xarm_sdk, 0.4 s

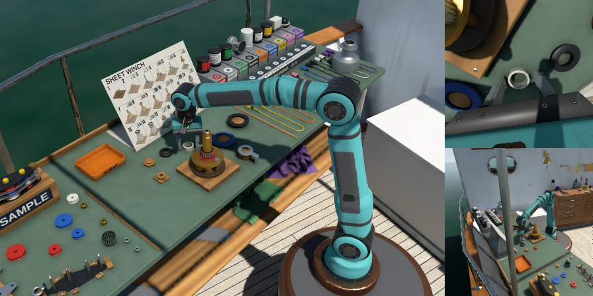R 637 365 17, 0 0 -100, 44 90 0, 58. Base. Camera -597 1037 1168, 64 -43 -64, -56 -83 0
arm.set_servo_cartesian([636.9, 365.1, 17.2, 179.9, -0.1, 153.9])
arm.set_gripper_position(445)
base.move(0.0, 0.0, 0.0)

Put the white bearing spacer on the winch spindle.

arm.set_servo_cartesian([636.7, 365.9, 17.1, 180.1, -0.1, 153.9])
arm.set_gripper_position(235)
base.move(-0.1, -0.1, 0.0)
